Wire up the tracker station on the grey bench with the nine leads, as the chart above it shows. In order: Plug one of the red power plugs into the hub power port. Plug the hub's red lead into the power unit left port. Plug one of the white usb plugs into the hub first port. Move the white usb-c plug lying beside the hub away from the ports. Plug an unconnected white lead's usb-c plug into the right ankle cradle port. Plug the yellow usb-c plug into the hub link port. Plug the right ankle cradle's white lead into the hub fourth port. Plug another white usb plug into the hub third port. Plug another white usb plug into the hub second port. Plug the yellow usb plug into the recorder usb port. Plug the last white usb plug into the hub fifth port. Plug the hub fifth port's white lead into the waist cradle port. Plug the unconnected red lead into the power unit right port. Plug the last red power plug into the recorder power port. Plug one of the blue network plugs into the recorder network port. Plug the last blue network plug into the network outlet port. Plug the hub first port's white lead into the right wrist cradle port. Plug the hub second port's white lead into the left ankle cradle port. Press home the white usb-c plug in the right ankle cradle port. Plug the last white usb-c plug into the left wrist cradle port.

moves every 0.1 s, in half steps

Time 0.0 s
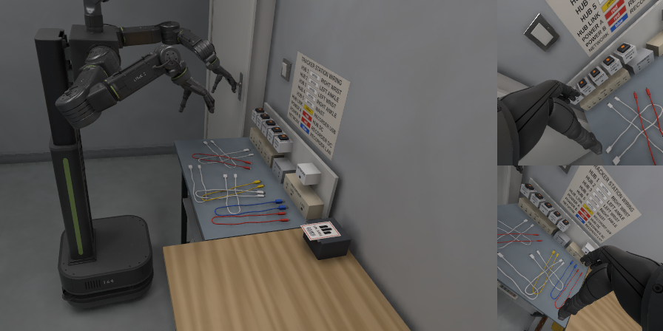C530 R471616540500600500594500534081t513490603i518589604m503590605r489590602l476588586e392605496 L490633647500600500406500466080t513510603i518411604m503410605r489410602l476412586e421587700

R496498502 L497498500
Lm500501500
Li498500500m500516499r500509501l500502501
Li497500500m500537488r500536496l502520506
Li496500500m501546468r502553473l505545497
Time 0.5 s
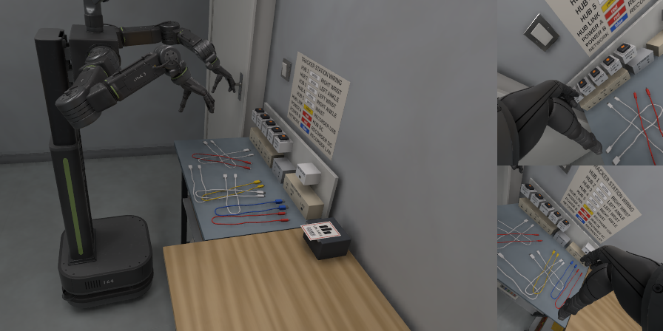C530 R471616540500600500594500534081t513490603i518589604m503590605r489590602l476588586e392605496 L490633647500600500406500466072t513510603i515411604m503440598r489436601l478426591e421587700

Li497500500m502534464r502542457l506551473
Lm501514474r502518463l503530461
Ll502509469
Lm500501494l500500489
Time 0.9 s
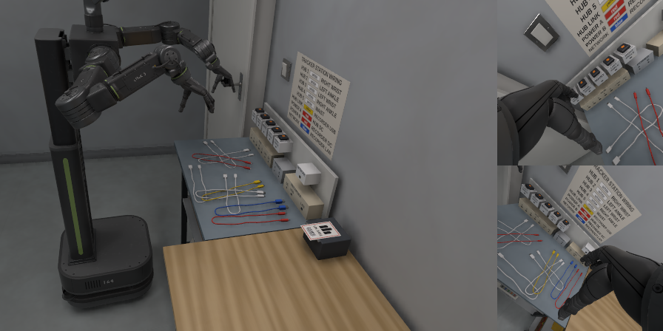C530 R471616540500600500594500534081t513490603i518589604m503590605r489590602l476588586e392605496 L490633647500600500406500466061t513511603i513411604m505463566r491466559l482467554e421587700

Lr500500496l500500496
R496504499 Lr500500498l500500498
R488524499504498505500 Lr500500498
R474562498509494512500e469528502
